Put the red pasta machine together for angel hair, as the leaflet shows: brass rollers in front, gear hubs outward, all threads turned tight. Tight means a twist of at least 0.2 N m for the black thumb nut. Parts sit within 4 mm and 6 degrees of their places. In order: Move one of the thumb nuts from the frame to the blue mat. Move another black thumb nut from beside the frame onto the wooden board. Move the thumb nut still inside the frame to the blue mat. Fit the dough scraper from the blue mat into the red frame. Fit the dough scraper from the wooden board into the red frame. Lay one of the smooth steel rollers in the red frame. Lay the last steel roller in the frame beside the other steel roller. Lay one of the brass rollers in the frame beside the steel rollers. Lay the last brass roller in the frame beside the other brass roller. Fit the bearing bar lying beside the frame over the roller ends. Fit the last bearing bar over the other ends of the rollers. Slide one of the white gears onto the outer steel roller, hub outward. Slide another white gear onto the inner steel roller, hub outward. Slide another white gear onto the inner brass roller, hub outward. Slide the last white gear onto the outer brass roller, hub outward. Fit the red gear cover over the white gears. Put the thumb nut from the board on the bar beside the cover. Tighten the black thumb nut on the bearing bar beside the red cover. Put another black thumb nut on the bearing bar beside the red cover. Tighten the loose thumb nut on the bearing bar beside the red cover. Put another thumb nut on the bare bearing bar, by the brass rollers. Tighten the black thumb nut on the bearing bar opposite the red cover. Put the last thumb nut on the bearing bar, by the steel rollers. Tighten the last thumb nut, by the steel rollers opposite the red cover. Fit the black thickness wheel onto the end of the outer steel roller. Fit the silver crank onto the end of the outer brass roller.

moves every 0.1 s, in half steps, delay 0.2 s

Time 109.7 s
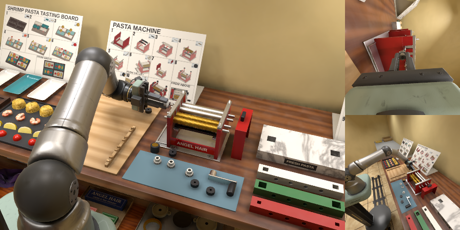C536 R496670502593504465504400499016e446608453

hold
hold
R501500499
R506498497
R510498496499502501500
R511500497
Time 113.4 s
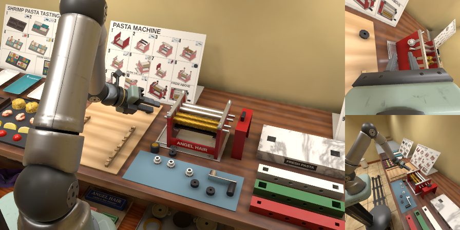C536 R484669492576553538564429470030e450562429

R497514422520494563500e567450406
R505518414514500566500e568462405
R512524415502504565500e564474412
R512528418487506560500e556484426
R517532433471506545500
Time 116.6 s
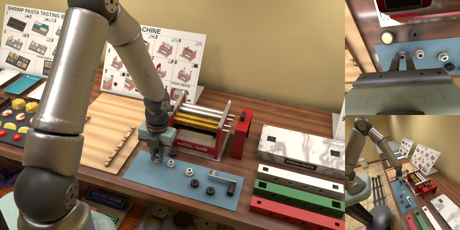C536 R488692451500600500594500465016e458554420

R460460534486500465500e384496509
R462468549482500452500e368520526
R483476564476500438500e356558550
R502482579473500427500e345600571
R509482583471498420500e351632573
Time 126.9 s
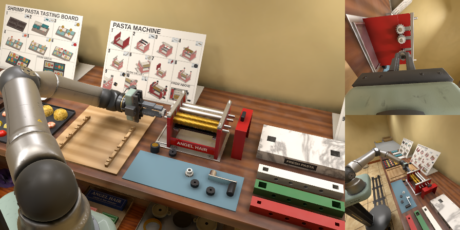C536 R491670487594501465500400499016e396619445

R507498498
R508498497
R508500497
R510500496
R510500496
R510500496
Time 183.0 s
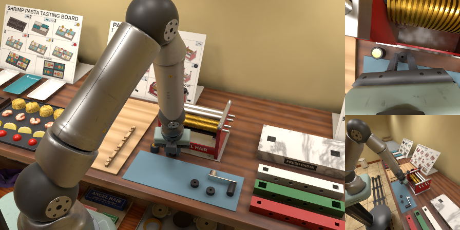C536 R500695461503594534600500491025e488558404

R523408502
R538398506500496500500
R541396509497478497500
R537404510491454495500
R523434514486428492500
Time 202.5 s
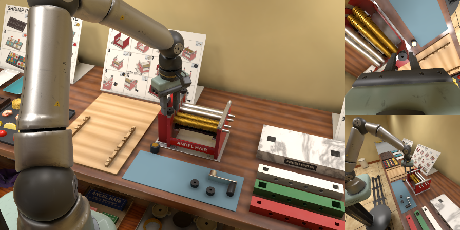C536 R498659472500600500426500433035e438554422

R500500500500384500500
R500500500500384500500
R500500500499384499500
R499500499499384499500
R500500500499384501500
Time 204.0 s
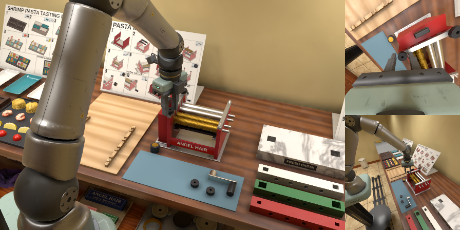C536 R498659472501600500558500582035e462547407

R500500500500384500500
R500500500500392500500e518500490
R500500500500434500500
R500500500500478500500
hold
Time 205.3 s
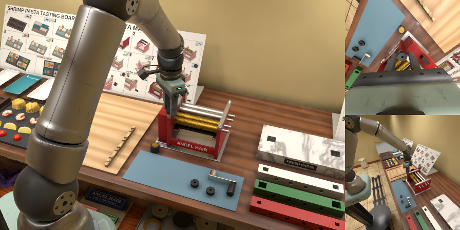C536 R498659472501600500455500589035e470547404

R500500500500550500465
R500500500500600500500
R500500500500614500500
R500500500500616500500
R500500500501616499500
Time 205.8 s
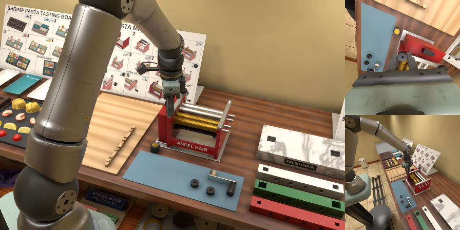C536 R498659472500600500502500600025e468547405

R500500500501616499500
R500500500501616499500
R500500500501616499500
R500498500501616499500
R500498500501616499500
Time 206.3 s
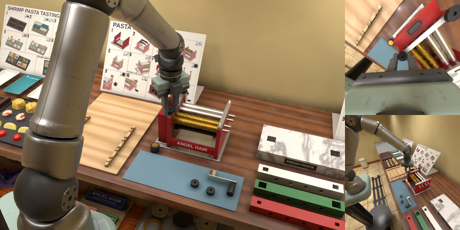C536 R498659472500600500591500542025e461547409

R500498500501618499500e465504519
R500498500500618500500
R500498500500616500500
R500498500500616500500
R500498500500616500500
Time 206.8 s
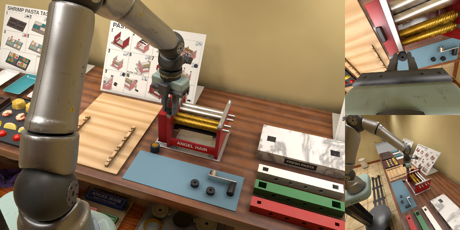C536 R498659472500600500577500436025e453548413

R500498500500616500500
R500498500500616500500
R500498500500616500500
R500498500500616500500e462518522
R500498500500616500500
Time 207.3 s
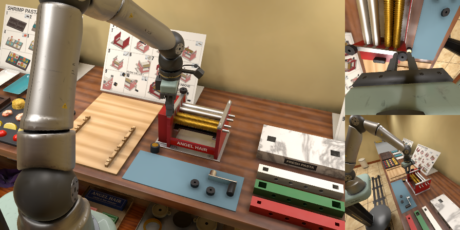C536 R498659472500600500477500403025e445550418

R500498500500616500500
R500498500499616499500
R500498500499616499500
R500498500501610499500
R500498500501568499500
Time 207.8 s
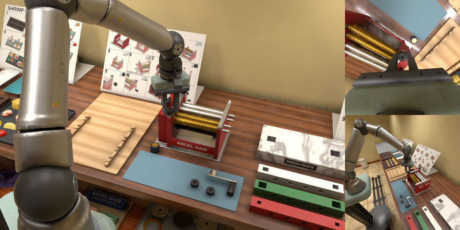C536 R498659472500600500402500479025e435556424

R500498500500514500510
R500498500499452499500
R500498500499406499500
R501500499500388500500
R501500499500384500500e531480479
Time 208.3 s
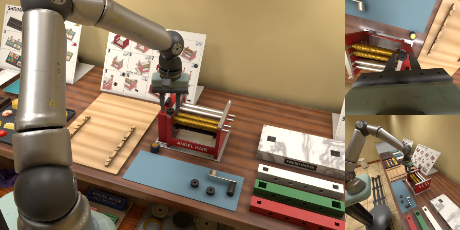C536 R497659472501600500400500493035e432558426

R499500499500384500500
R497500500499382501500
R501500499500382500500
R500500500500384500500
R500500500500384500500
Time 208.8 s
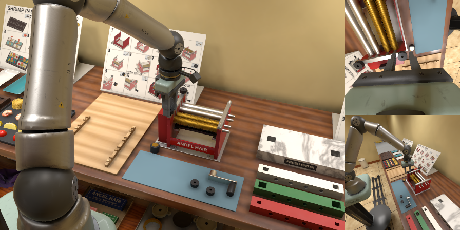C536 R498659472500600500462500407035e441552420

R501500501500384500500
R500500500499384499500
R500500500499384499500
R500500500499384501500
R500498500499384501500
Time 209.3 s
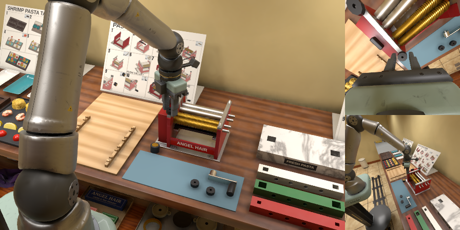C536 R498659472501600500567499426035e450548414

R500500500500384500500e521496487
R500500500500384500500
R500500500500384500500
R500500500500384500500
R499500499500384500500
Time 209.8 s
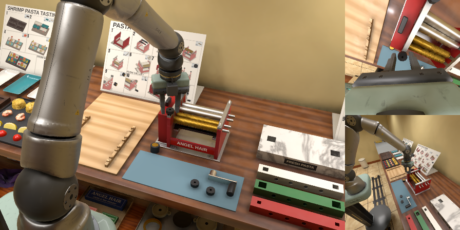C536 R498659472500600500596500528035e458547410

R500500500500384500500
R500500500499384499500
R500500500499384499500
R500500500500384500500
R500500500499392501500
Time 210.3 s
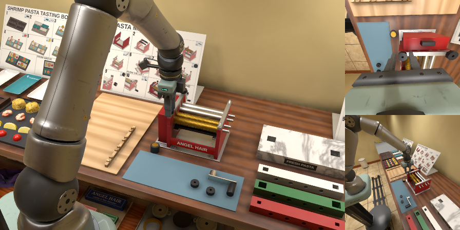C536 R497659472501600500517500599035e465547406

R500500500500434500500
R500500500500478500500
hold
hold
R500500500500546500465
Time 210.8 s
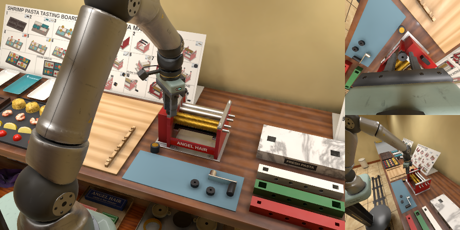C536 R498659472501600500455500589035e471547403

R500500500500592500500e472496515
R499500501500608500500
R500500500500610500500
R500500500501608499500
R500500500501608499500
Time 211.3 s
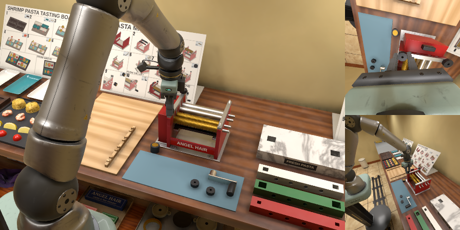C536 R498659472500600500519500598025e466547406

R500500500500608500500
R500500500501608499500
R500500500501608499500
R500498500501608499500
R500498500501610499500
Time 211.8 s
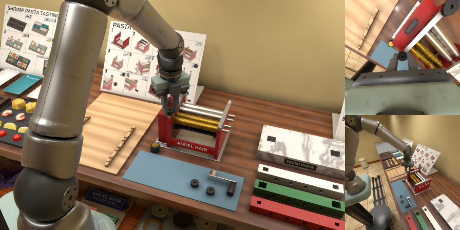C536 R498659472500600499594500533025e460547409

R500498500501610499500
R500498500501608499500e468504516
R500498500501608499500
R500498500501608499500
R500498500501608499500
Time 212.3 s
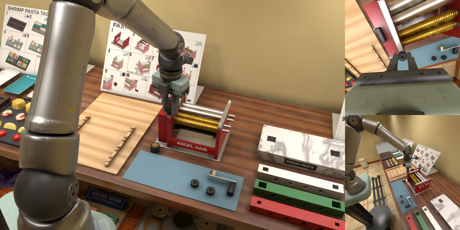C536 R498659472500600500576500435025e453548413

R500498500500608500500
R500498500500608500500
R500498500500608500500
R500498500500608500500
R500498500500610500500e462518522
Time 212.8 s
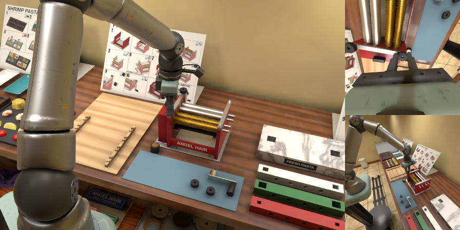C536 R498659472500600500482500402025e445550418

R500498500500604500500
R500498500500578497500
R500500500500484500500
hold
hold
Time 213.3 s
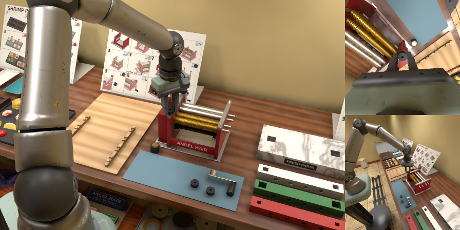C536 R498659472500600500417500444025e437554423

hold
hold
R500500500500522500500
R500500500500546500500
R500500500500552500500
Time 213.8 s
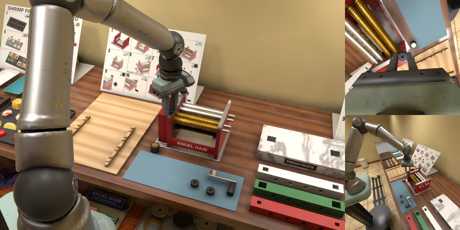C536 R498659472500600500425500433025e439553422

R501500499500548500500
R501500499500542500500
R500500500500532500511
R500500500500520500500
hold
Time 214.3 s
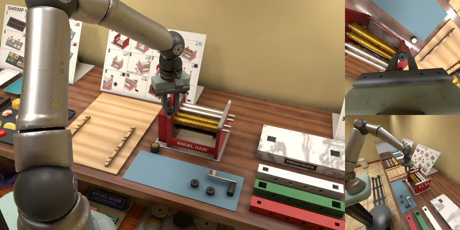C536 R498659472500600500405500468025e436555424

hold
hold
hold
R503480491500488500500
R508462480500470500500
R516472463500444500500
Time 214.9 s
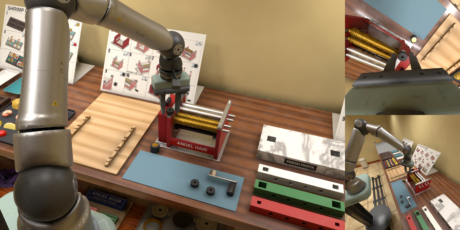C536 R498659472500600500404500474036e435556424

R523494450500418500503
R527504440500404500500e536472459
R527508434500400500500
R527518434500400500500
R528528436500400500500
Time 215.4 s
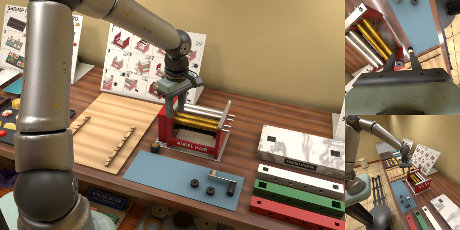C536 R503654461500600500436500423039e442548414

R527542437499398499500
R527554437499398499500
R528570436500400500500
R528582436500400500500
R527582440500404500500
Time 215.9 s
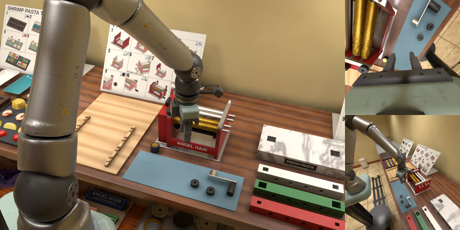C536 R510664443500600500527500404039e455544406

R524576446500412500500
R517560456500430500500
R512540470500452500500
R505518486500476500500
R501506496
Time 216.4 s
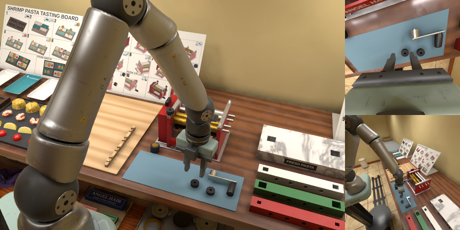C536 R517685428500600500590500456039e474550404

hold
hold
R499514499499502499500
R497528500499504499500
R497532500
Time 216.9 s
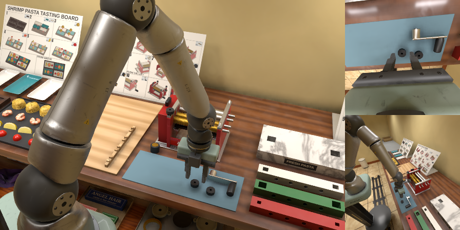C536 R518687426500600500594500466039e477551404

R500528500
R500516500
hold
hold
R500500500501500499461
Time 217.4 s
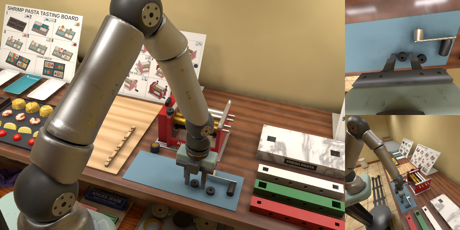C536 R517694426500600499593500465039e481555407

hold
R501500499500500500500
R500500500
hold
hold
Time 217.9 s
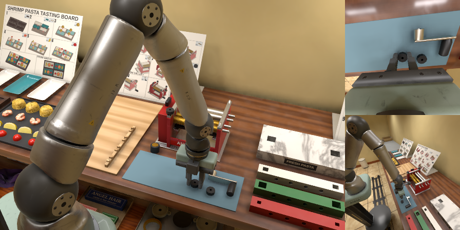C536 R517694426501600500594499465026e481555407

hold
R502468504500492500500
R502438513500478500500
R499426530500448500500
R500428550499418501500
R503430558499402501500e480478478
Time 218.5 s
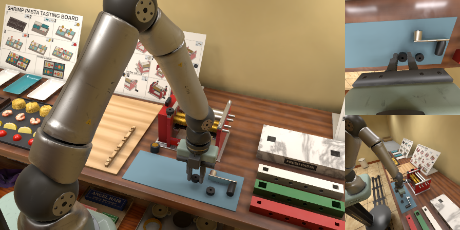C536 R517687427501600500596499472026e477551404

R504432559500396500500
R509438558500396500500
R518444553500396500500
R527452547500396500500
R534462540500396500500
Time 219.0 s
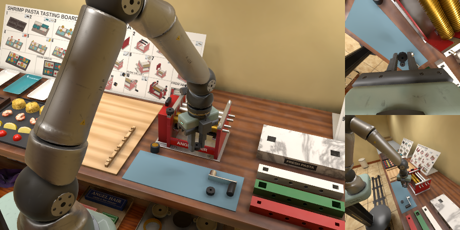C536 R518668442500600500581500559026e473545397

R543470536500396500500
R550476531500396500500
R550482528500402500500
R546484524500412500500
R536488517500432500500
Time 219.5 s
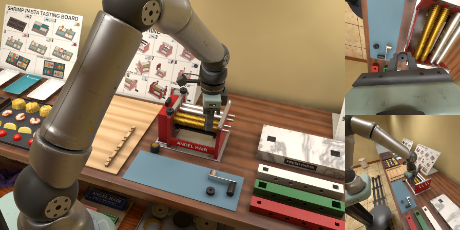C536 R528658453501600499494501600026e482548395

R526492511500452500500
R513496507501476501500
hold
R499500499500500500500
hold
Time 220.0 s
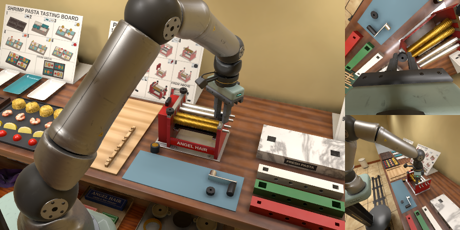C536 R537655458500600500441500581026e489553394

R500502500
R500504500
R500508500
R499510499
R500510500
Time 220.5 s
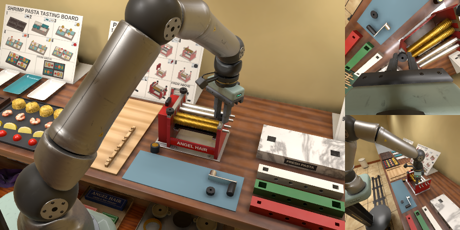C536 R537655458500600500441500581026e490553394

R500508500
R500508500
R500510500
R500510500500498500500
R500510500
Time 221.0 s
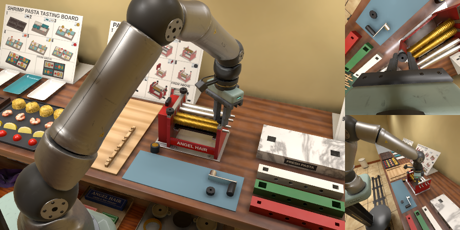C536 R537658457500600500441500581026e490554395

R500508500
R500500500
hold
hold
hold
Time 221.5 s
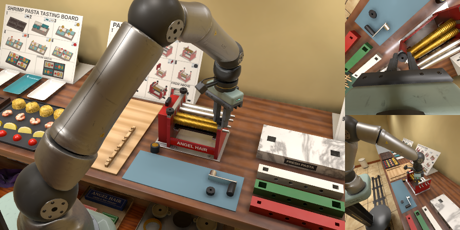C536 R537659457500600500440500580026e491554395

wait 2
R500500500500550500500
R500500500500600500500
R500500500499616499500
R500500500499616499500
R500500500499616499500
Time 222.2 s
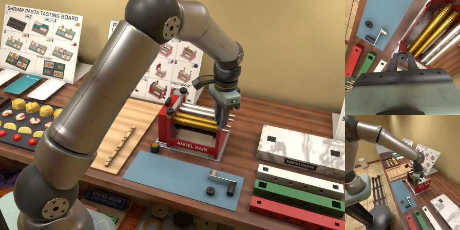C536 R537659457500600500474500597026e488553397

R501500499499616499500
R501500499499616499500
R500500497499616499500
R500500497499616499500
R500500497499618499500
